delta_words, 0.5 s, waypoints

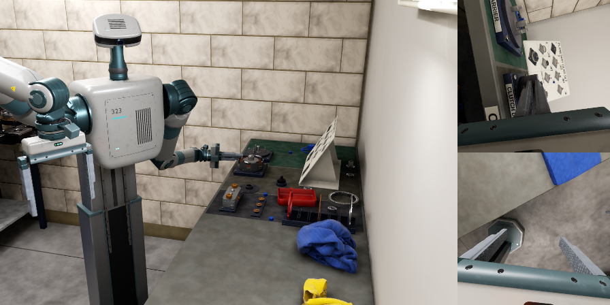R -395 465 933, 0 100 0, -75 0 -66, 128. L 71 818 2185, 100 5 3, 6 -100 -6, 7. Base. Camera 880, 0 34 94, 100 -1 0

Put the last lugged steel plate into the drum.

R right 0 tipaway 0 L left 22 up 64 away 22 tipaway 8 cw 9 tipright 4 open 10
